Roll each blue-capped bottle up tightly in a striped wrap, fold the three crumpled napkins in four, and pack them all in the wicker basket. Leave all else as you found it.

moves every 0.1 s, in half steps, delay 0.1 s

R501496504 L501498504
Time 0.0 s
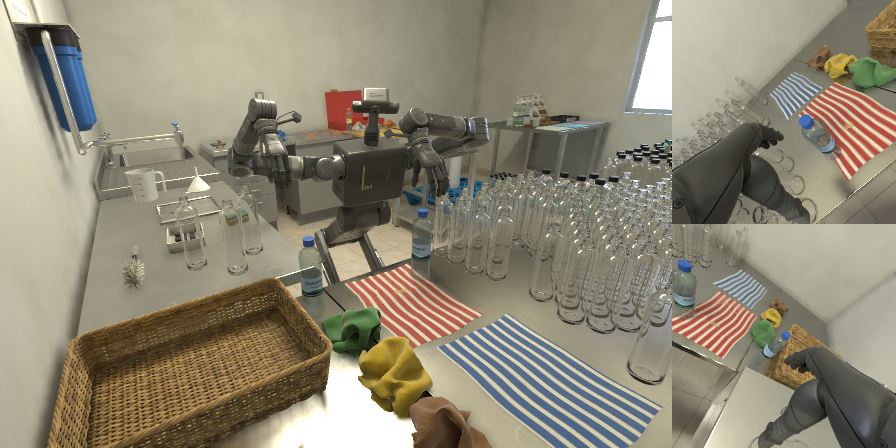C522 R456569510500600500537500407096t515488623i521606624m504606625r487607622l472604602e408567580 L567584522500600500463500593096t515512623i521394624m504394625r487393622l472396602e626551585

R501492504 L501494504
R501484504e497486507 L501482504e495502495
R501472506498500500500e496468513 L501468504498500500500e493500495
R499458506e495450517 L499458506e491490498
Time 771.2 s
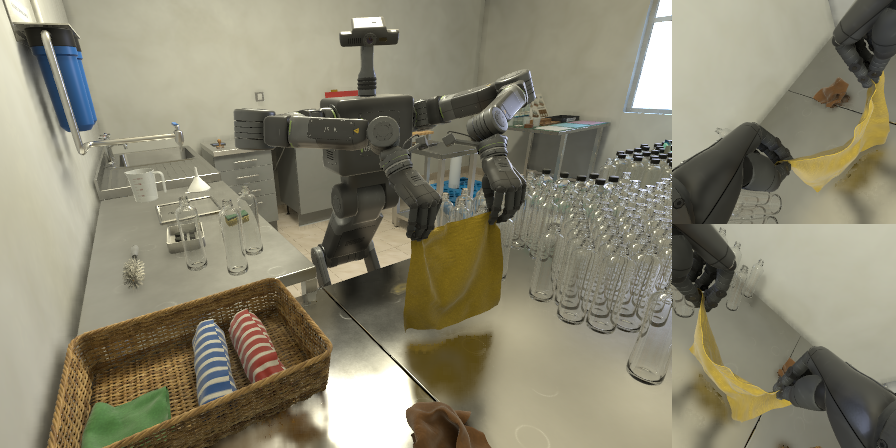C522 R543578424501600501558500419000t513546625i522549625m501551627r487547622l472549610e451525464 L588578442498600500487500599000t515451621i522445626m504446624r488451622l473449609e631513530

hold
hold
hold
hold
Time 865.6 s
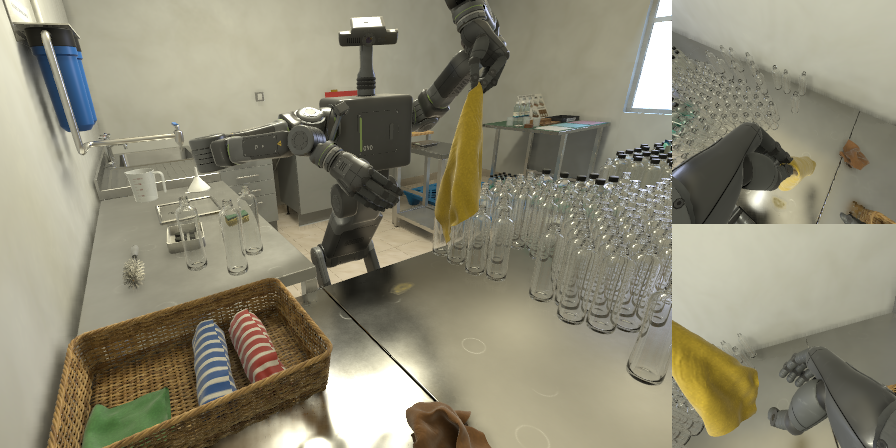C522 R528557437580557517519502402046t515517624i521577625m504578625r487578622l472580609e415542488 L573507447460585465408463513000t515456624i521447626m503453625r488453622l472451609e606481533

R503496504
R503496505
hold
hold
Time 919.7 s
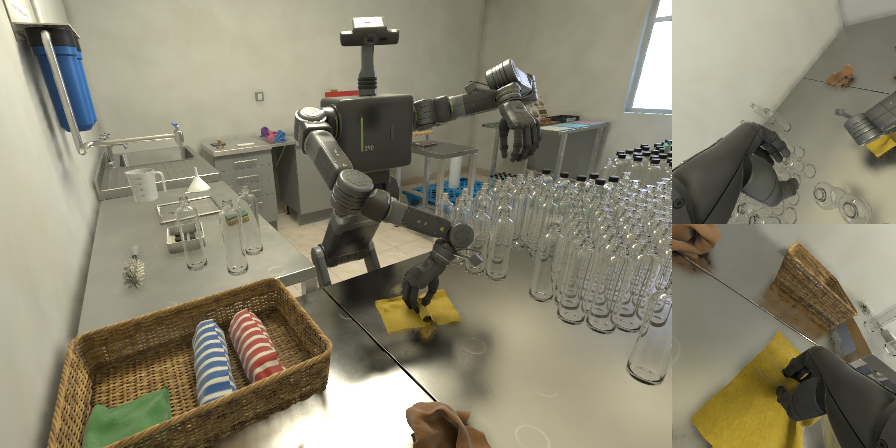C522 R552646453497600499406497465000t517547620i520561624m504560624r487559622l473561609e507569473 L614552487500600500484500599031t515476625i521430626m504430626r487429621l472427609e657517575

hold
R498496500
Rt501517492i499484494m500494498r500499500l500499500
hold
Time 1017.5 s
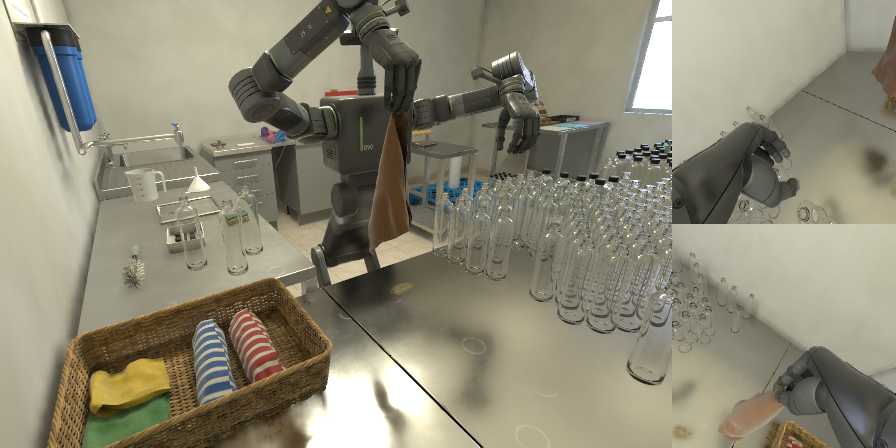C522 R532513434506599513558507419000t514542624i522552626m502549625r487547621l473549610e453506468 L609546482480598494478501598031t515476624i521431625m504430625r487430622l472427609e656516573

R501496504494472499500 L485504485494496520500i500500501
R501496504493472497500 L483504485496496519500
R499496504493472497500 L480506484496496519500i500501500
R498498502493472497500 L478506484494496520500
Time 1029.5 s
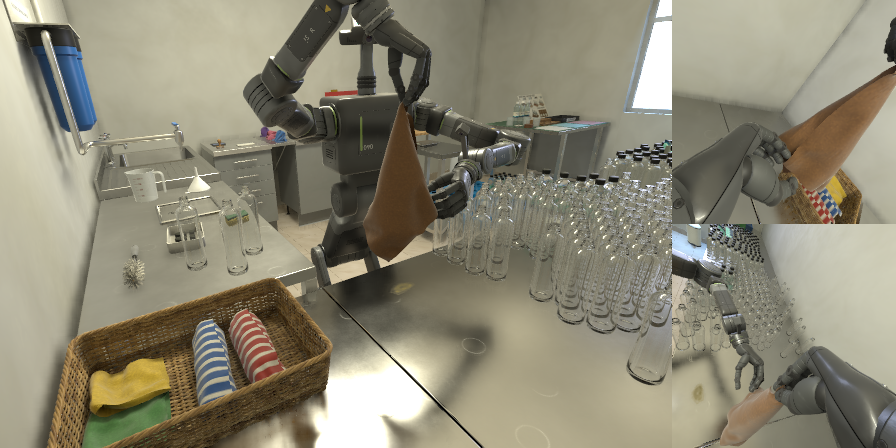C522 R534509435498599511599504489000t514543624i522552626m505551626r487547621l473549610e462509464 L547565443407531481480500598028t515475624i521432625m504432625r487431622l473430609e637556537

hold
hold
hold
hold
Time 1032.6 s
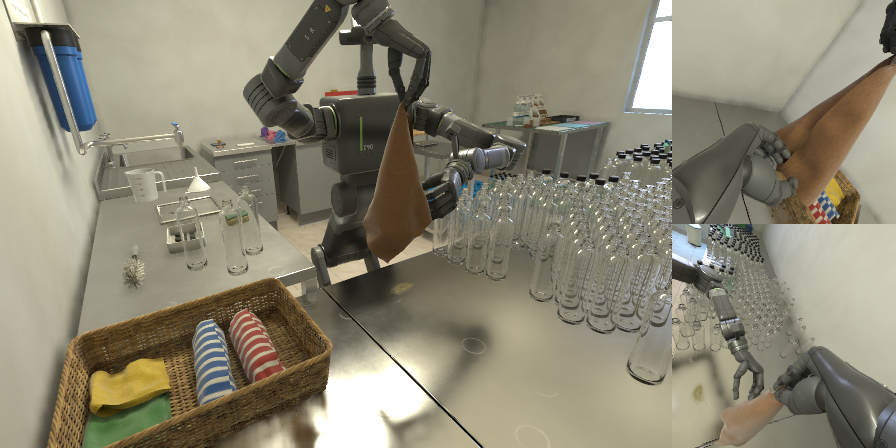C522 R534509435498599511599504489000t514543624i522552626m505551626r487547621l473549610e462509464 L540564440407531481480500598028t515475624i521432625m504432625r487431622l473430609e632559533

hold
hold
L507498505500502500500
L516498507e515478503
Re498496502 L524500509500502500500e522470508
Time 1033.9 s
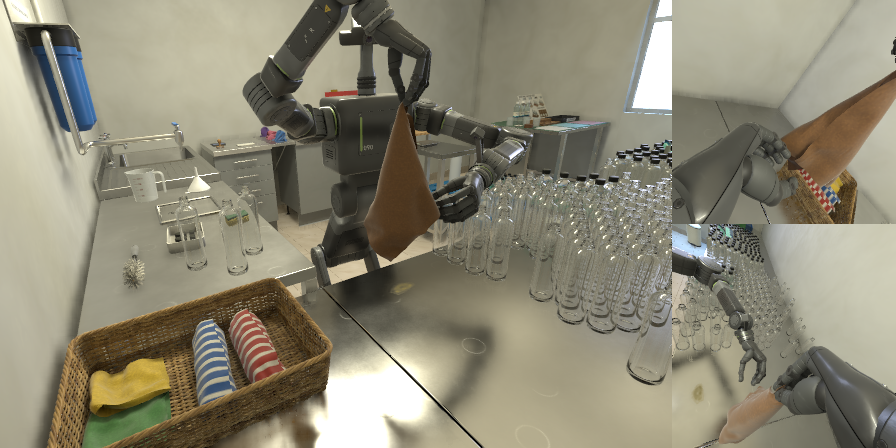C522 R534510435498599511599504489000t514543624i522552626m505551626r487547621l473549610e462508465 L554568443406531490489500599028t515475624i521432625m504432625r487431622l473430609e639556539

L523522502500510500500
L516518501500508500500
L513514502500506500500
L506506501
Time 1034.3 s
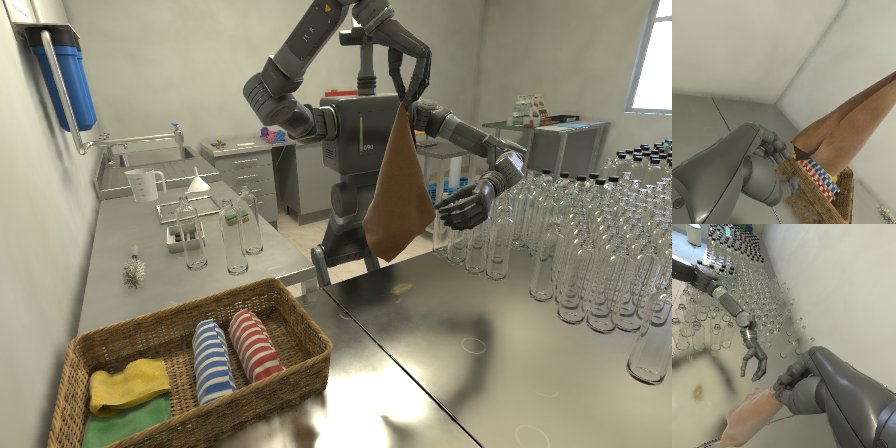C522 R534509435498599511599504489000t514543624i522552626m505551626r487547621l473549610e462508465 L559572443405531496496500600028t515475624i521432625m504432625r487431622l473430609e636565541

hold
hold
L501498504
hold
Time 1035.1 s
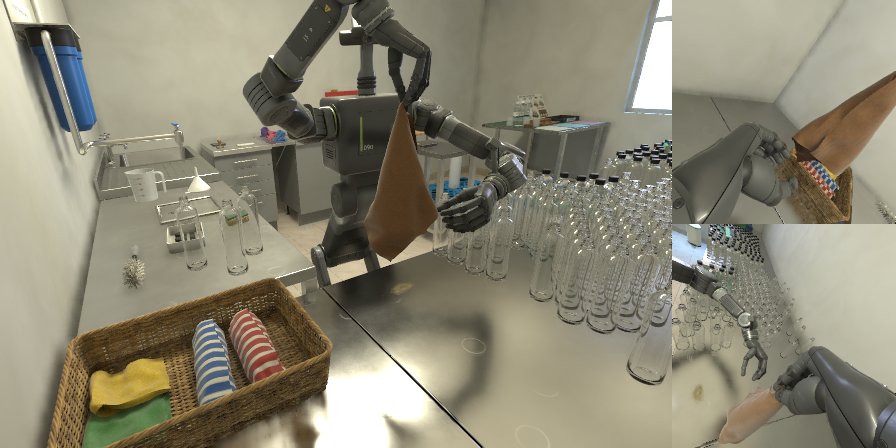C522 R534509435498599511599504489000t514543624i522552626m505551626r487547621l473549610e462508465 L560573443405531498498500600028t515475624i521432625m504432625r487431622l473430609e636566541

hold
hold
hold
hold
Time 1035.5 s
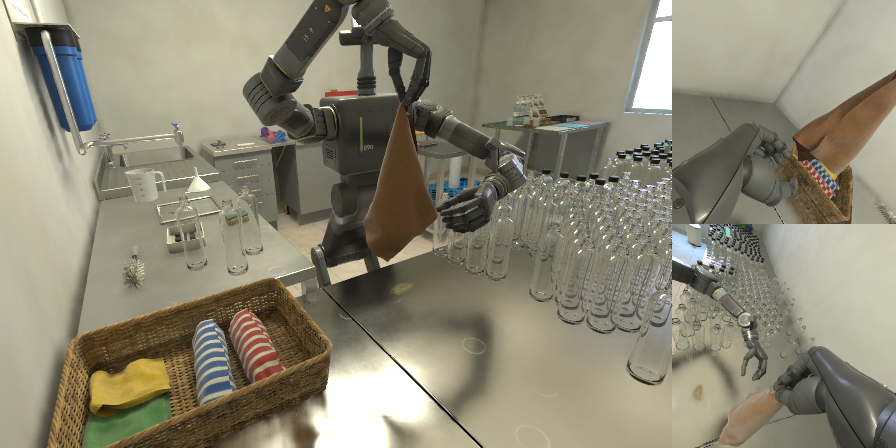C522 R534509435498599511599504489000t514543624i522552626m505551626r487547621l473549610e462508465 L560573443405531498497500600028t515475624i521432625m504432625r487431622l473430609e636566541

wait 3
R501494504499498496500 L503494504
R499488506500498492500 L505490503
R499482506500496488500 L507486507500498500500
R500478508499494486500 L508482509500496500500
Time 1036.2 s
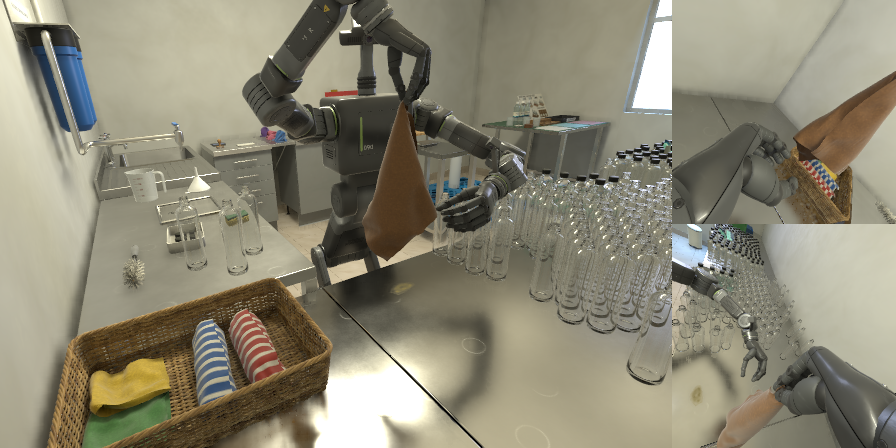C522 R534509435500599511599501490000t514543624i522552626m505551626r487547621l473549610e461508465 L560573443405531498497500600028t515475624i521432625m504432625r487431622l473430609e636566541

R500476508498492482500 L510480510500494500500
R498474509500492480500 L512476508498494500500
R497472507500492480500 L512476510498494500500
R500472508500492480500 L512478510500496500500
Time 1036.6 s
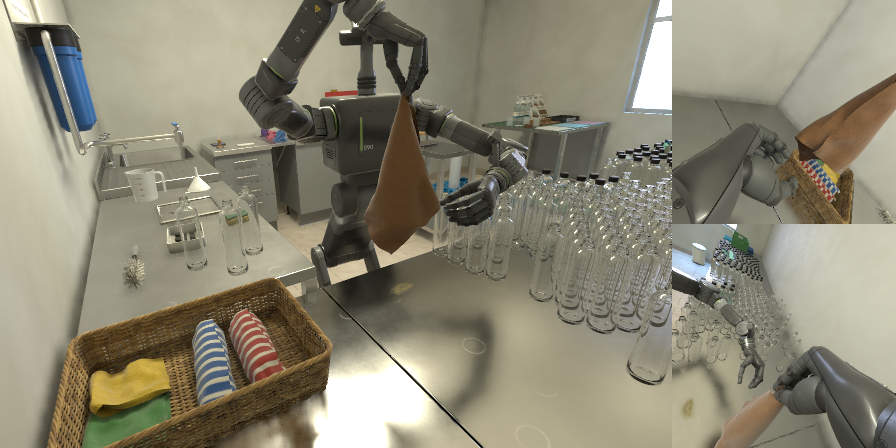C522 R534504436511599510599489495000t514543624i522552626m505551626r487547621l473549610e459510465 L562569444405531494494500600028t515475624i521432625m504432625r487431622l473430609e639563543

R500472508500492480500 L512478510500496500500
R500472508500492480500 L512476508500494500500l500499500
R500472508500492480500 L510476510
R500474508498492478500 L512476510500496500500e514476507
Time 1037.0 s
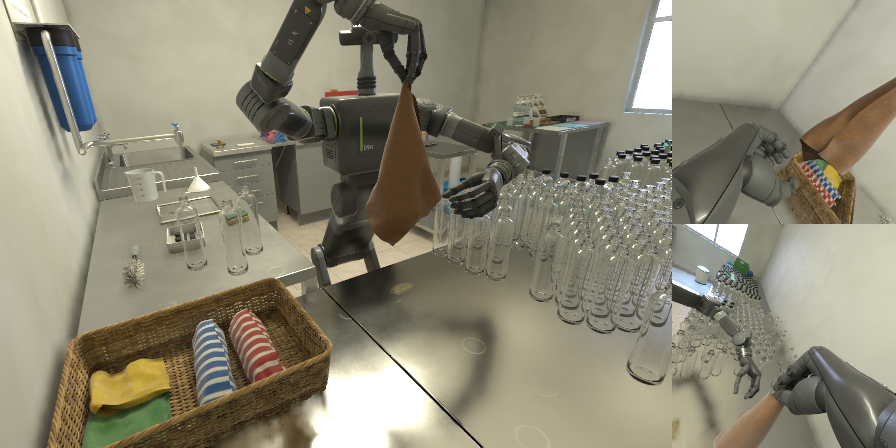C522 R534499437524596511597475500000t514543624i522552626m505551626r487547621l473549610e457512465 L564565445405531491490500600028t515475624i521432625m504432625r487431622l473430609e642559544

R498474509498492478500 L512478510500496500500e514474507
R498474509500490480500 L512478508500494500500
R499474506500490480500 L512478510500494500500
R501474506500492480500 L512476510500494500500i500499500m500499500
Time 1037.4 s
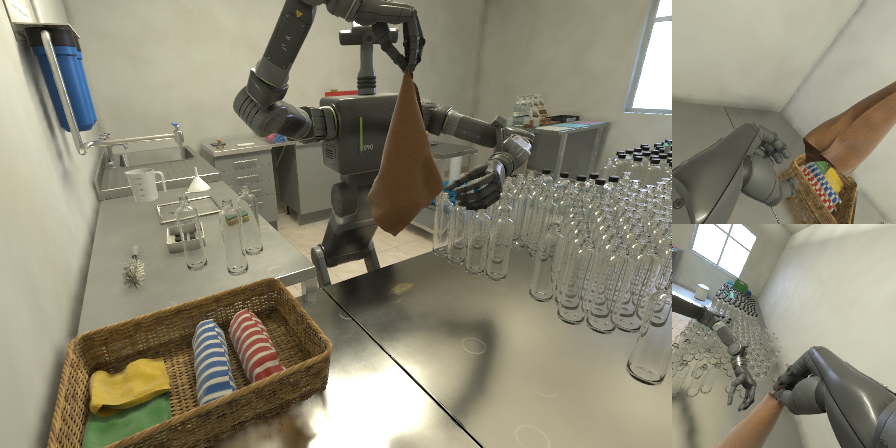C522 R534494438538592512592462506000t514543624i522552626m505551626r487547621l473549610e456514464 L567561446406531488487500599028t515475624i521432625m504432625r487431622l473429609e645554546

R500474508500492480500 L512478510500496500500
R498474509500492480500 L512476510500496500500
R500474508500492478500 L510478510500494500500
R499474506500492478500 L512476510
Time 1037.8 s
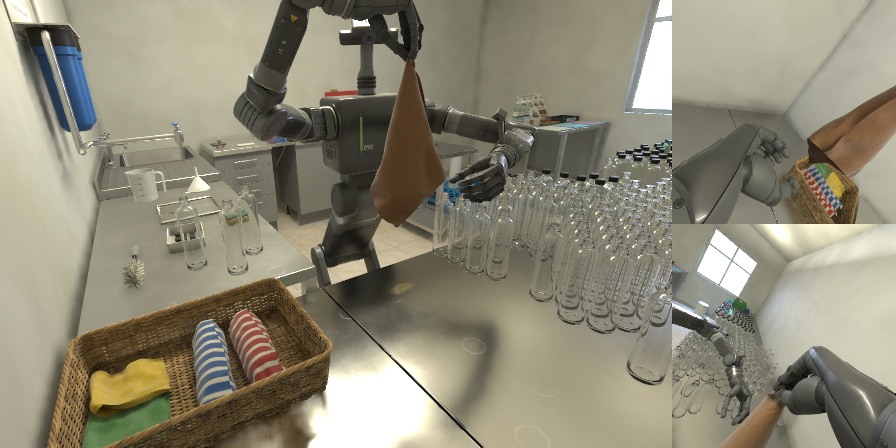C522 R535489439549586515585449511000t514543624i522552626m505551626r487547621l473549610e456516464 L569557448406531484484500599029t515475624i521431625m504431625r487431622l473429609e647550548

R500472508498492478500e498506498 L512478508500496500500
R500474508498492480500 L512476508500494500500
R499476506500492482500 L510478510
R499478506501492484500 L510480510498496500500
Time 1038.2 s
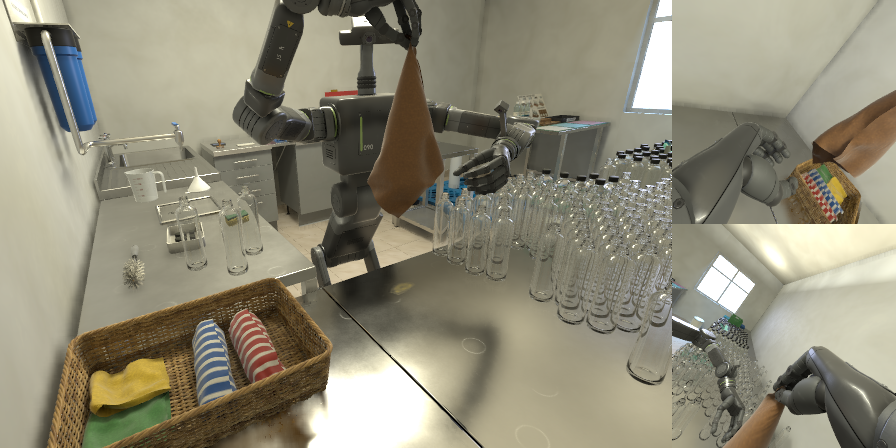C522 R535484440561578517576437516000t514543624i522552626m505551626r487547621l473549610e455518464 L571553449407531481480500598029t515475624i521431625m504431625r487431622l473429609e649546550

R501482506499494486500 L507486507500496500500
R501486506498496490500 L505488505
R501492506499498494500
L501496504
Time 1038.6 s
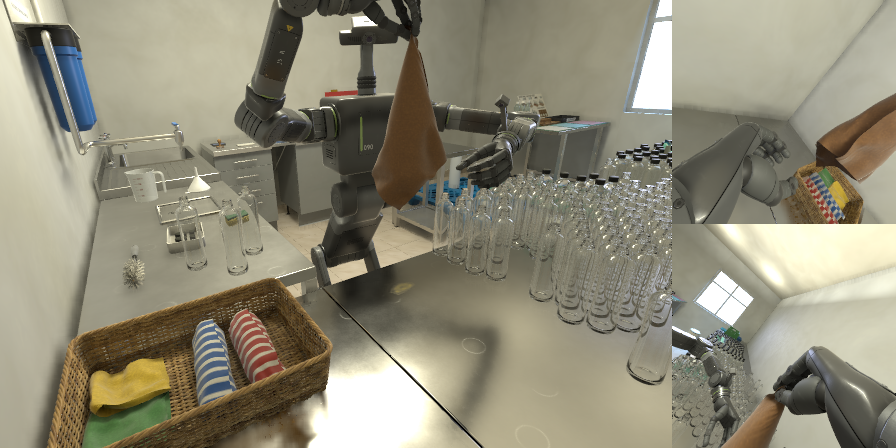C522 R535480440567571520569430520000t514543624i522552626m505551626r487547621l473549610e456520463 L573550449408531478477500597029t515475624i521431625m504431625r487431622l473429609e651542552

hold
hold
hold
hold
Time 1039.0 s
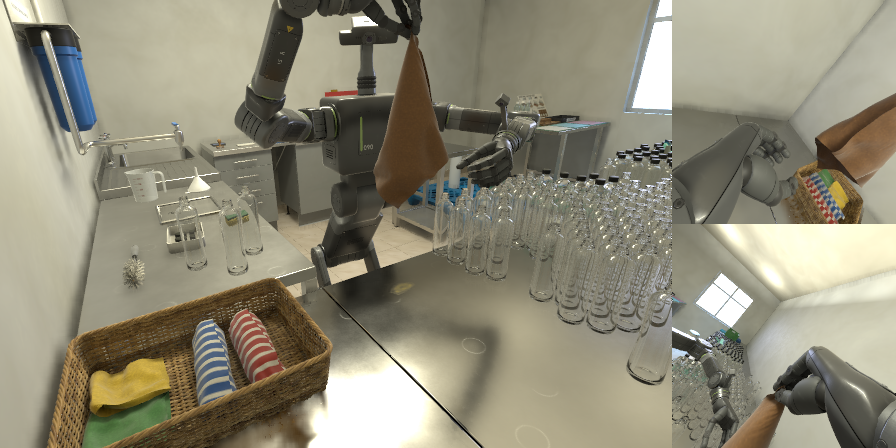C522 R535480440568571520568429520000t514543624i522551626m505551626r487547621l473549610e456520463 L573550450407531478477500597029t515475624i521431625m504431625r487431622l473429609e651542552

hold
hold
hold
hold
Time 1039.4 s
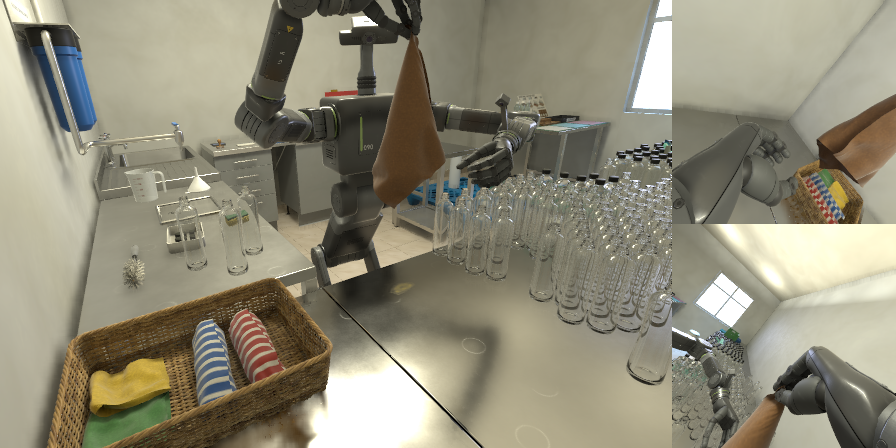C522 R535480440568571520568429520000t514543624i522552626m505551626r487547621l473549610e456520463 L573550450407531478477500597029t515475624i521431625m504431625r487431622l473429609e651542552

hold
L496494503
L492488502498498502500
L488482500498496502500
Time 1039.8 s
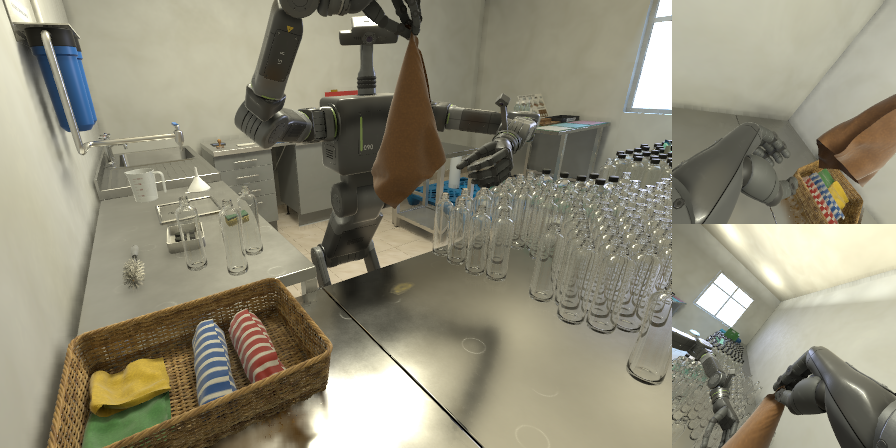C522 R535480440568571520568429520000t514543624i522551626m505551626r487547621l473549610e456520463 L573550450407531478477500597029t515475624i521431625m504431625r487431622l473429609e651542552

L484478499499496504500e498470492
L479474498499496504500e495464487
L477470497499494504500e493472483
L475472497499494504500e493488485
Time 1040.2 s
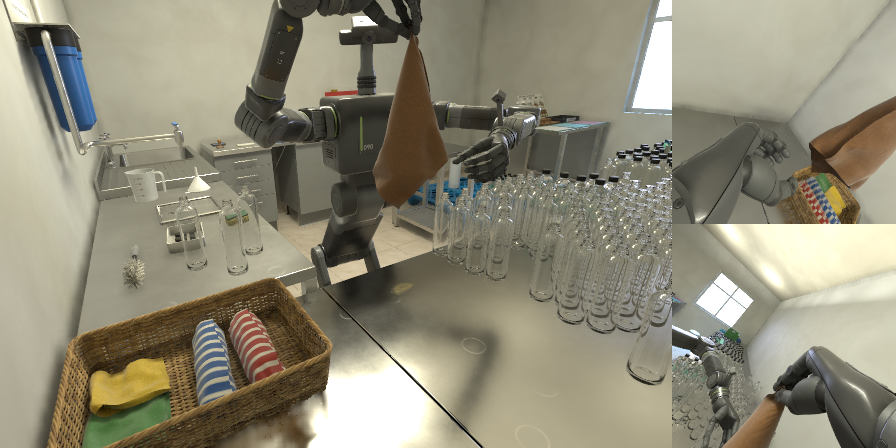C522 R535480440568571520568429520000t514543624i522551626m505551626r487547621l473549610e456520463 L570546449407528476475500597029t515475624i521431625m504431625r487431622l473429609e650537551

L475472499499494504500
L477470498497494505500
L479472498499494504500
L479472496499496504500
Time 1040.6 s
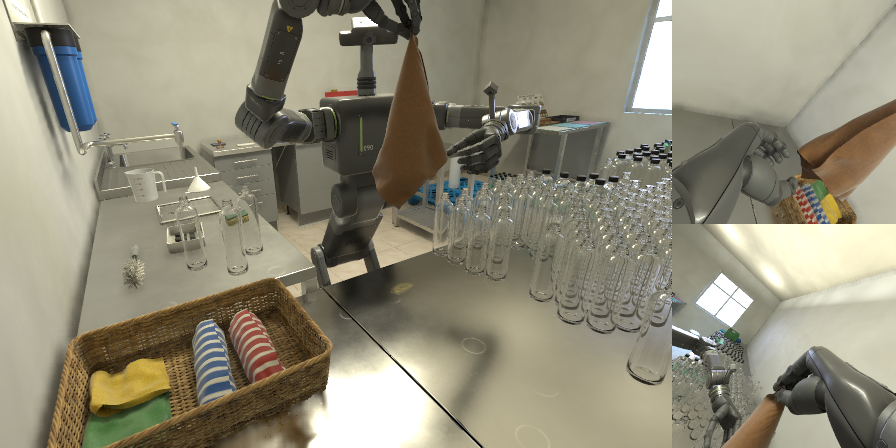C522 R535480440568571520568429520000t514543624i522551626m505551626r487547621l473549610e456520463 L565540447408526472471500596029t515475624i521431625m504431625r487431622l473429609e649537548

L481476498499496504500
L485480499498496502500
L490484502498496502500
L495490503
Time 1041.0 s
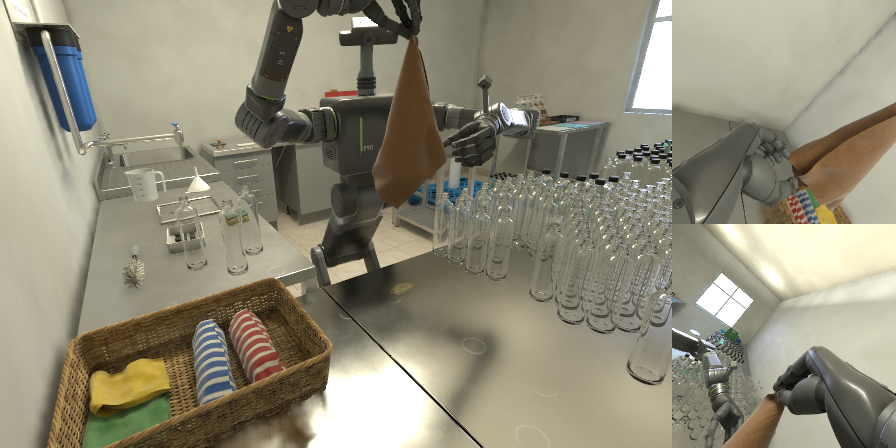C522 R535480440568571520568429520000t514543624i522551626m505551626r487547621l473549610e456520463 L561536446408523469468500595029t515475624i521431625m504431625r487431622l473429609e647539545

hold
hold
hold
L498498502
L496498501
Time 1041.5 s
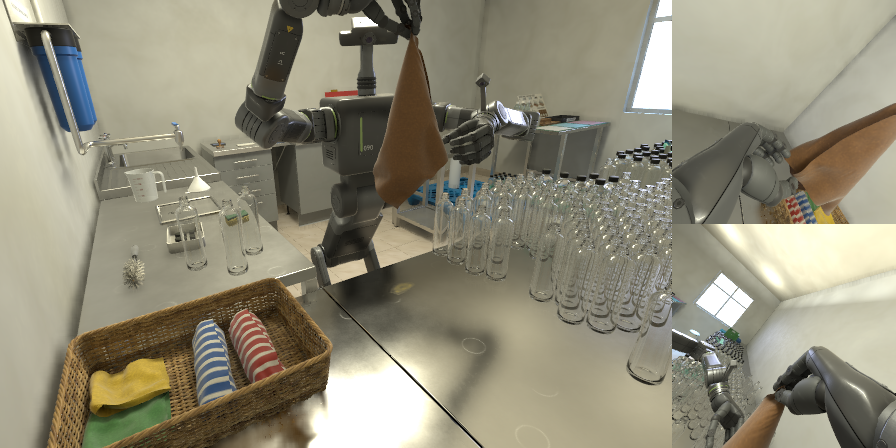C522 R535480440568571520568429520000t514543624i522552626m505551626r487547621l473549610e456520463 L561535446408523468467500594029t515475624i521431625m504431625r487431622l473429609e646541544

L492498500
L489500498
L485500499
L486500501
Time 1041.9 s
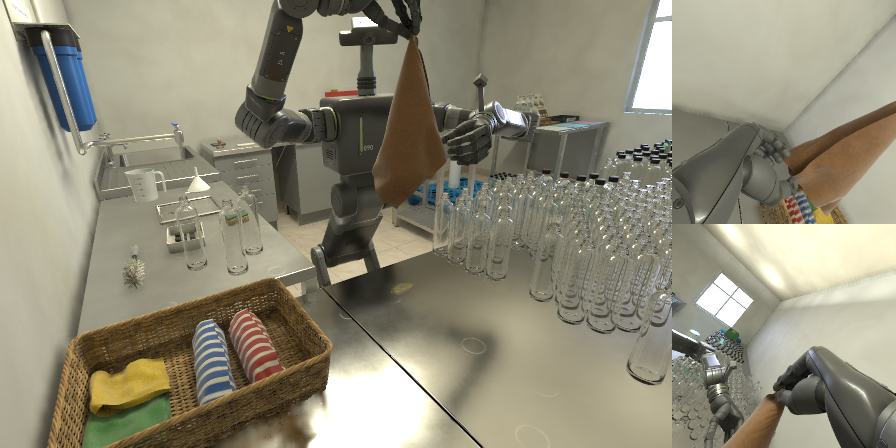C522 R535480440568571520568429520000t514543624i522552626m505551626r487547621l473549610e456520463 L559535445408523468467500594029t515475624i521431625m504431625r487431622l473429609e645541543

L486500501
L486498501
L484498503
L485498505
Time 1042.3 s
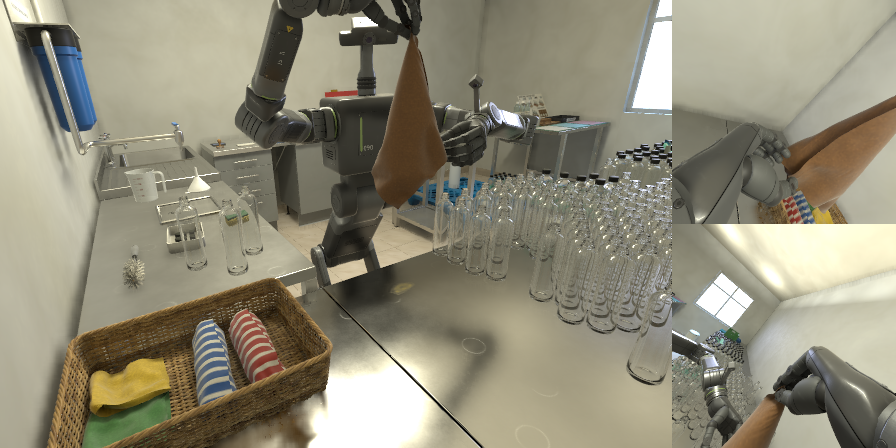C522 R535480440568571520568429520000t514543624i522552626m505551626r487547621l473549610e456520463 L556535445408523468467500594029t515475624i521431625m504431625r487431622l473429609e643543541

L485498507
L486496509
L488498511
L488498513
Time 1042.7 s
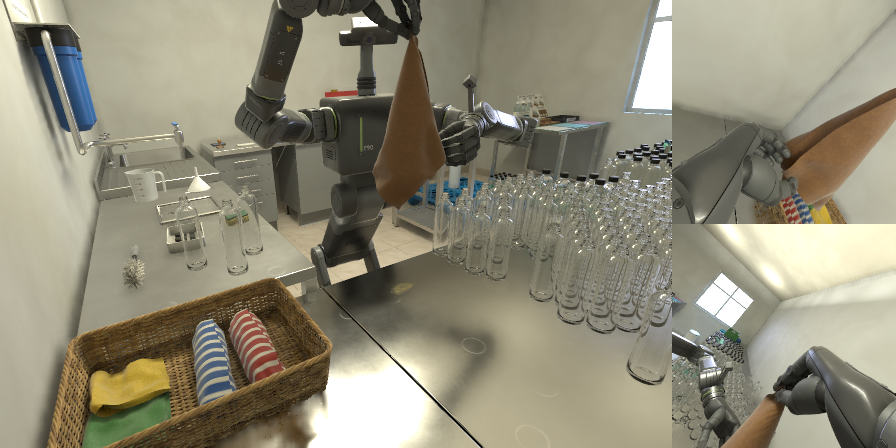C522 R535480440568571520568429520000t514543624i522551626m505551626r487547621l473549610e456520463 L552535446408523468467500594029t515475624i521431625m504431625r487431622l473429609e642544539

L488498513
L488498513
L488498511
L486498511
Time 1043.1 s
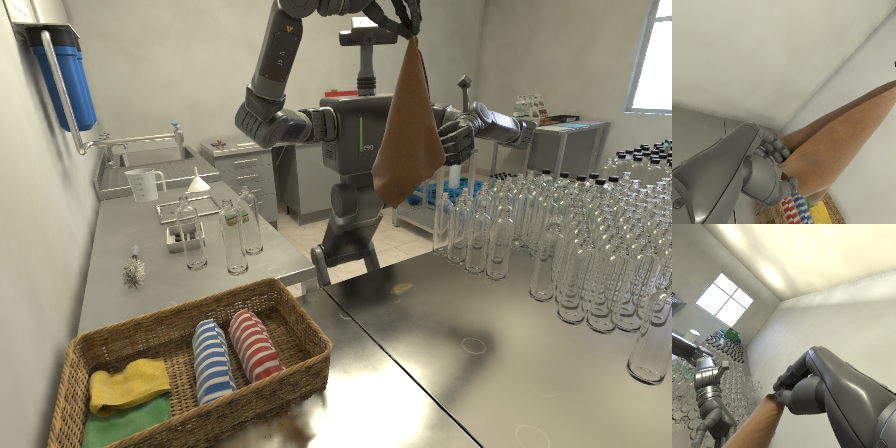C522 R535480440568571520568429520000t514543624i522552626m505551626r487547621l473549610e456520463 L550535447408523468467500594029t515475624i521431625m504431625r487431622l473429609e641546538

L486498511
L486498511
L488496511
L489498508
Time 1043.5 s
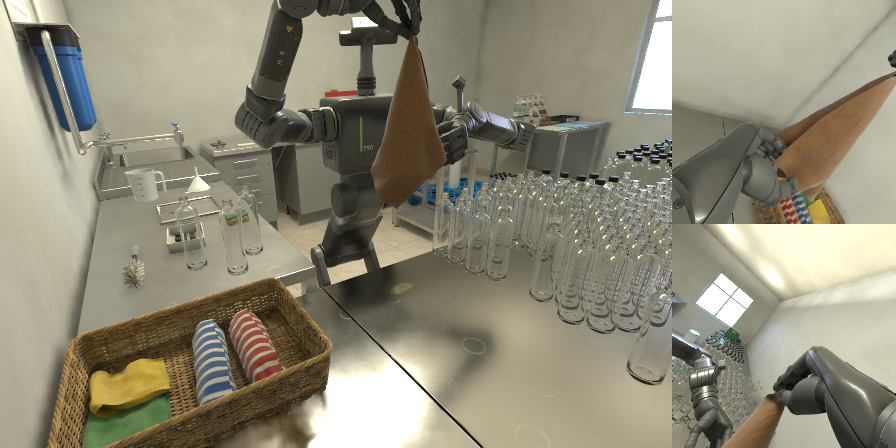C522 R535480440568571520568429520000t514543624i522552626m505551626r487547621l473549610e456520463 L547535449408523468467500594029t515475624i521431625m504431625r487431622l473429609e640548537

L491498508e497496496
hold
L497496505
hold
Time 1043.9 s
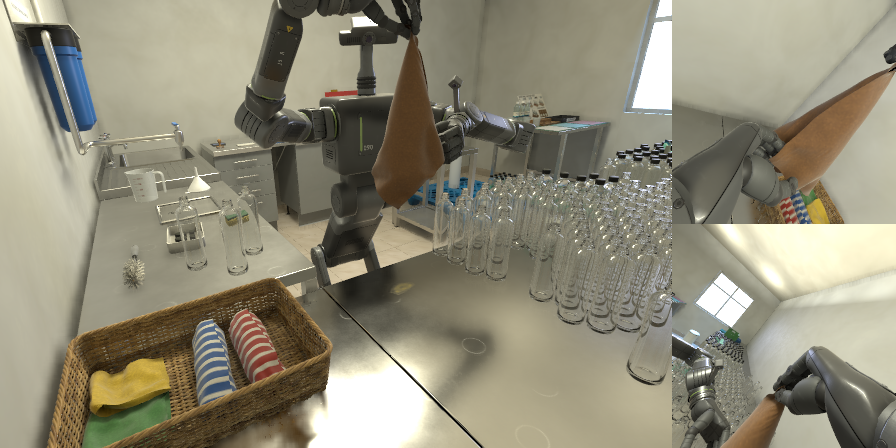C522 R535480440568571520568429520000t514543624i522551626m505551626r487547621l473549610e456520463 L545535450408523468467500594029t515475624i521431625m504431625r487431622l473429609e639547537

L501498504
hold
hold
hold
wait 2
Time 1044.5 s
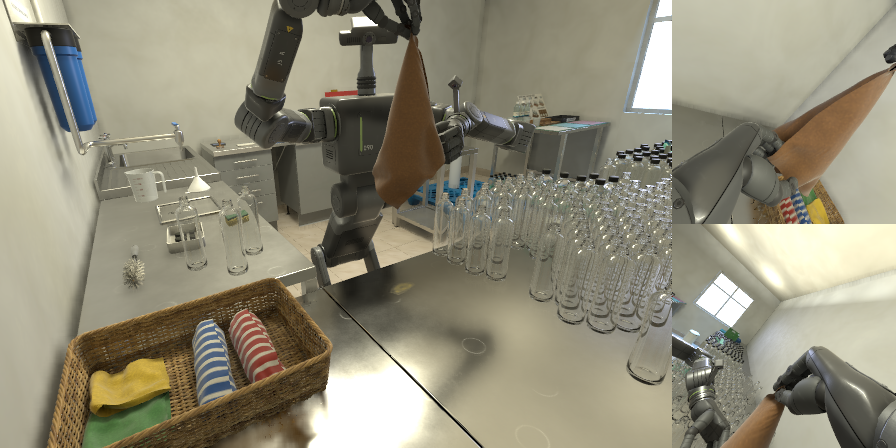C522 R535480440568571520568429520000t514543624i522552626m505551626r487547621l473549610e456520463 L545535450408523468467500594029t515475624i521431625m504431625r487431622l473429609e639548537

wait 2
Lt500495500i500505500m500505500r500506500l500505500
hold
Li500505500m500505500r500506500l500505500
Lt500496500i500505500m500505500r500506500l500505500
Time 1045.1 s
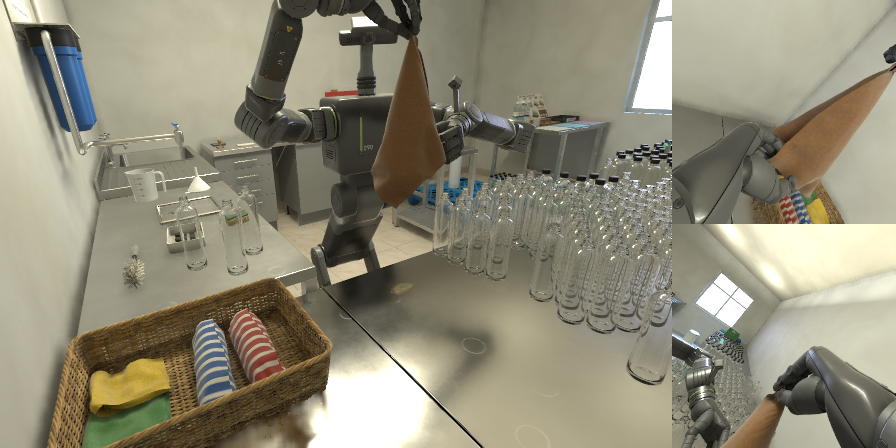C522 R535480440568571520568429520000t514543624i522552626m505551626r487547621l473549610e456520463 L545535450408523468467500594021t515471624i521435625m504435625r487436622l473433609e639548537

Lt500496500i500505500m500505500r500506500l500505500
Lt500496500i500506500m500505500r500506500l500506500
Lt500496500i500506500m500505500r500506500l500506500
Lt500496500i500506500m500505500r500506500l500506500
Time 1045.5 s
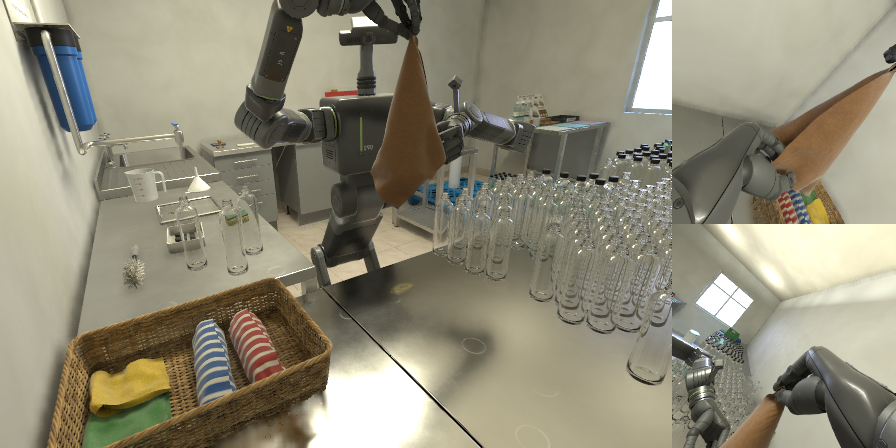C522 R535480440568571520568429520000t514543624i522552626m505551626r487547621l473549610e456520463 L545535450408523468467500594011t515467624i521441626m504441625r487443622l472439610e639548537

Lt500496500i500506500m500505500r500506500l500506500
Lt500496500i500506499m500505500r500506500l500506500
Lt500495500i500507499m500505500r500505499l500506500
Lt500495500m500505500
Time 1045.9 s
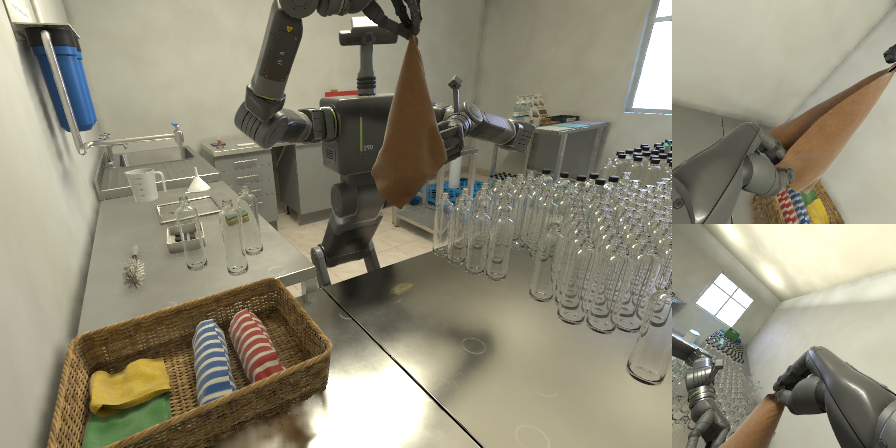C522 R535480440568571520568429520000t514543624i522552626m505551626r487547621l473549610e456520463 L545535450408523468467500594000t515462624i521448626m504447626r487450622l472447610e639548537

Lt500493500m500505500
Lt500492499
Lt501490497i499505498m500503498
Lt502478491i498512495m501507496
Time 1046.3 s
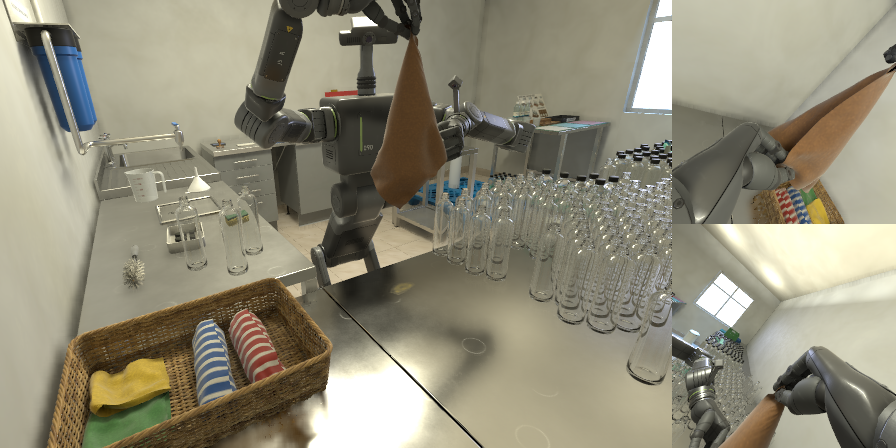C522 R535480440568571520568429520000t514543624i522551626m505551626r487547621l473549610e456520463 L545535450408523468467500594000t515461626i522449626m504451627r487453621l472451610e639548537

Lt504468484i497518492m501510494
Lt504465482i498520491
Lt504467483
Li496519491
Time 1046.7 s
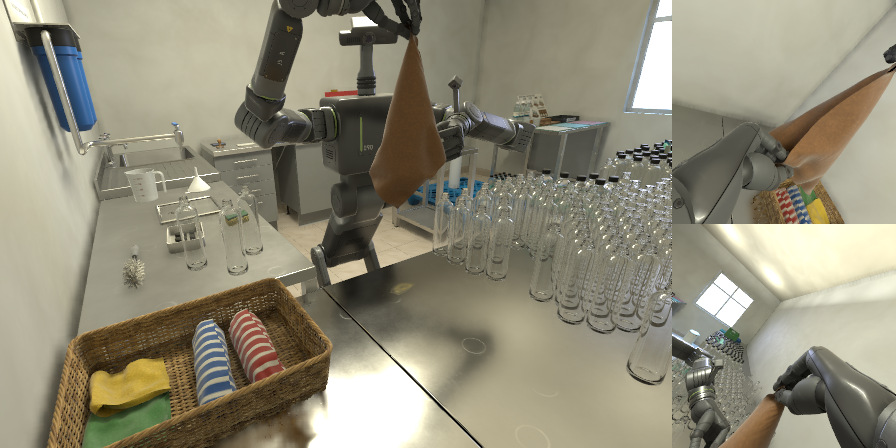C522 R535480440568571520568429520000t514543624i522552626m505551626r487547621l473549610e456520463 L545535450408523468467500594000t515457624i523449626m503453625r487453621l472451610e639548537

Lt505470485i498520491
hold
hold
hold
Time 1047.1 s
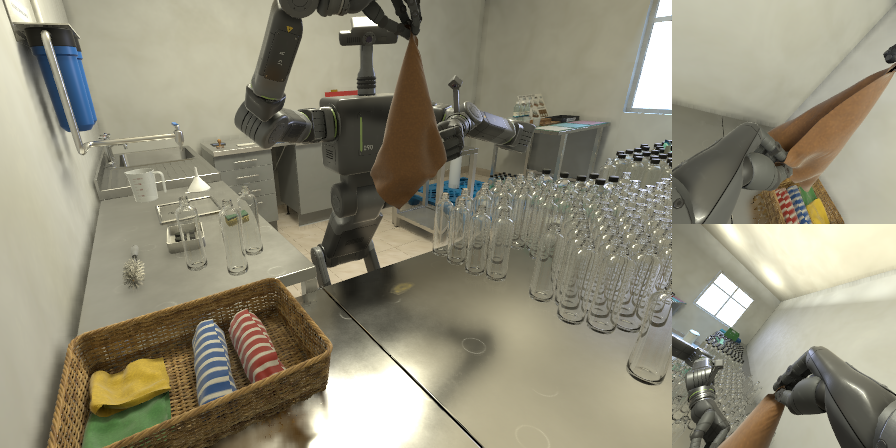C522 R535480440568571520568429520000t514543624i522552626m505551626r487547621l473549610e456520463 L545535450408523468467500594000t514456624i521449626m503453625r487453621l472451610e639548537

hold
hold
hold
hold
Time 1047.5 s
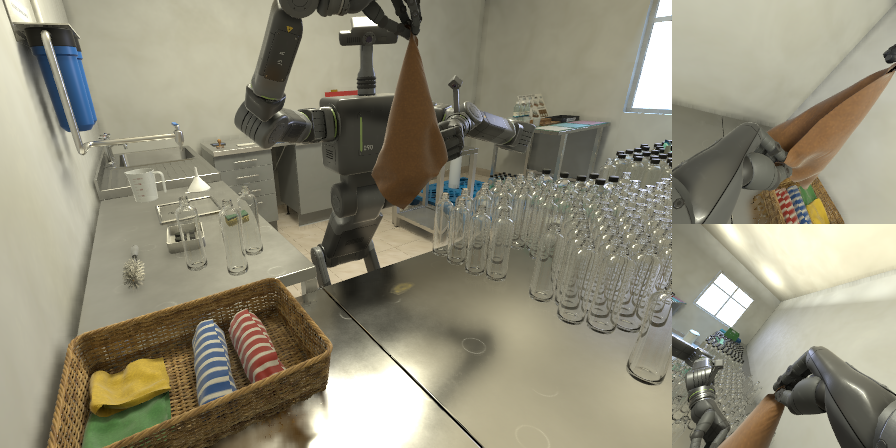C522 R535480440568571520568429520000t514543624i522551626m505551626r487547621l473549610e456520463 L545535450408523468467500594000t513456624i521449626m503453625r487453621l472451610e639548537

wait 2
R500498502500502502500 L505498503502500498500
R496502499501506506500 L509496502503502493500
R493504497502510508500 L513494502504502489500
R489508496504514509500 L517494503505502485500
